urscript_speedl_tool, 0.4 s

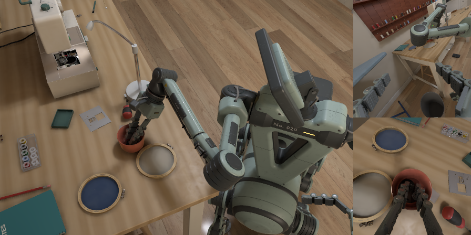R -157 879 644, -47 82 -32, -57 0 82, 17. L 289 749 302, -92 30 24, 31 22 93, 116. Camera 913, -1 77 64, 100 1 0

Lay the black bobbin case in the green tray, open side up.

speedl(in_tool([-0.004, 0.000, 0.006, 0.00, 0.00, 0.00]), a=5) # right
rq_move(237) # right
speedl(in_tool([0.000, 0.000, 0.000, 0.00, 0.00, 0.00]), a=5) # left
rq_move(0) # left
